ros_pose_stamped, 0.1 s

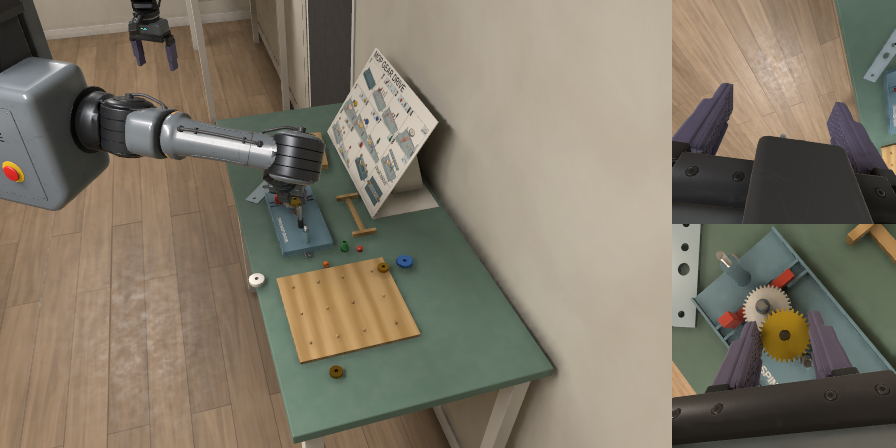R 419 -424 80, 55 4 -83, 7 -100 0, 45. L 529 20 372, 0 0 -100, 0 -100 0, 94. Base. Camera -751 -927 1067, 72 23 -65, 31 -95 0
right_pose: {position: {x: 0.4193, y: -0.4245, z: 0.0799}, orientation: {x: -0.957, y: -0.034, z: -0.287, w: 0.011}}
right_gripper: {position: 0.0454}
left_pose: {position: {x: 0.5294, y: 0.0196, z: 0.3718}, orientation: {x: 1.000, y: 0.000, z: 0.000, w: 0.000}}
left_gripper: {position: 0.0940}
base: {forward: 0.0000, left: 0.0000, turn_left: 0.000}

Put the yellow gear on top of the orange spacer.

right_pose: {position: {x: 0.4194, y: -0.4247, z: 0.0750}, orientation: {x: -0.957, y: -0.034, z: -0.288, w: 0.011}}
right_gripper: {position: 0.0354}
left_pose: {position: {x: 0.5295, y: 0.0195, z: 0.3715}, orientation: {x: 1.000, y: 0.000, z: 0.000, w: 0.000}}
